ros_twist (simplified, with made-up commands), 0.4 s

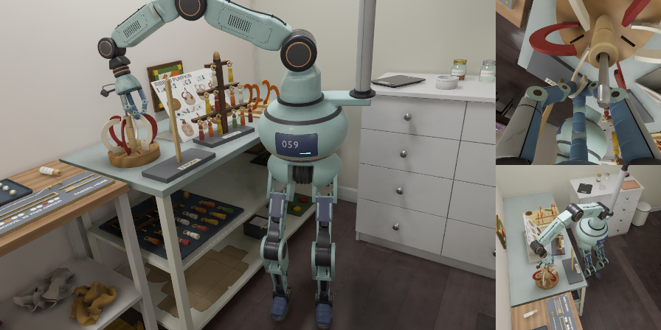R 96 -578 939, 10 29 -95, -98 20 -4, 0, tips 0 -11 146, 6 4 144, -4 4 146. Base. Camera 1241 202 1283, -87 -28 -40, -28 96 -7

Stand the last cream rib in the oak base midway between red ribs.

twist: {linear: {x: 0.000, y: -0.001, z: -0.024}, angular: {x: 0.00, y: 0.00, z: 0.00}}
gripper: {position: 0.006}
thumb: {thumb_x: 0.000, thumb_y: 0.000, thumb_z: 0.000}
index: {index_x: 0.000, index_y: 0.000, index_z: 0.000}
middle: {middle_x: 0.000, middle_y: 0.000, middle_z: 0.000}
cmd_vel: {linear: {x: 0.000, y: 0.000}, angular: {z: 0.000}}
